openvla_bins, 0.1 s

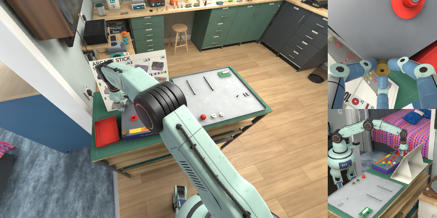R -235 -17 734, 0 57 82, -85 44 -30, 19, tips 0 -18 146, 15 9 145, -15 9 146. Base. Camera 673, 0 -56 -83

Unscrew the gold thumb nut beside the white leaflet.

128 128 128 129 102 90 8 128 127 129 130 128 129 127 129 129 128 128 128
